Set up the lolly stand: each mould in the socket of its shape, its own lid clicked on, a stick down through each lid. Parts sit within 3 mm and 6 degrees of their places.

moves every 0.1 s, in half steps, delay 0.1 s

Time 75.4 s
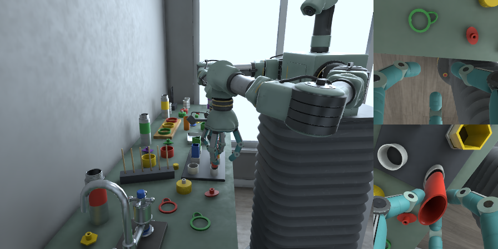C518 R527608494500600501599500487030t500476646i519511646m481511646e523537562 L524586429500600500455500589046t500531646i527484646m473484646e560533370

R502524501
R502532501
R502538501
R501534502
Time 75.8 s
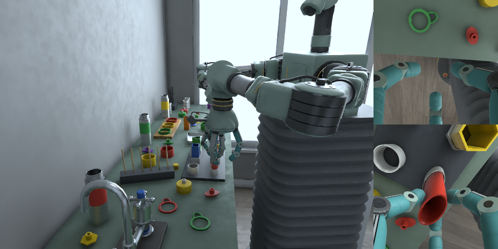C518 R527613494500600501599500487030t500476646i519511646m481511646e523540562 L524586429500600500455500589046t500531646i527484646m473484646e560533370

R502526501
R502514501
hold
hold
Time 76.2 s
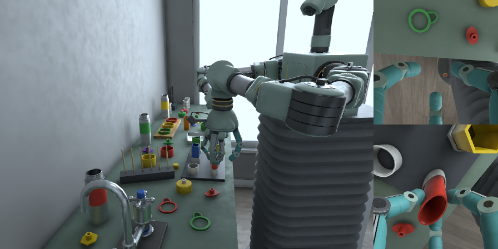C518 R527617494500600501599501487030t500476646i519511646m481511646e524543562 L523586429500600500455500589046t500531646i527484646m473484646e560533370

Rt500509497i495493497m505494497
hold
hold
R503500503t500505499i497497499m503497499
R503502503t500501500i500501500m500500501
